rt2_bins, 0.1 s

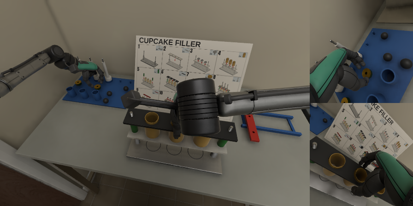R 366 2 975, 1 1 -100, 100 -1 1, 63, tips 15 8 125, 24 85 125, 6 85 125, -10 40 60, -22 40 55. L 617 410 846, 0 0 -100, -86 51 0, 30, tips 15 -24 124, 23 -69 125, 6 -70 125, -10 -40 66, -21 -39 59. Base. Head 11 43. Camera 124 16 1321, 65 14 -75, 19 -98 -2

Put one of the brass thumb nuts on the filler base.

0 128 128 133 128 128 128 87 128 128 128 128 128 128 128 128 128 128 128 128 128 128 128 128 128 128 128 128 128 173 128 128 128 128 128 128 128 128 128 128 128 128 128 128 128 128 128 128 128 128
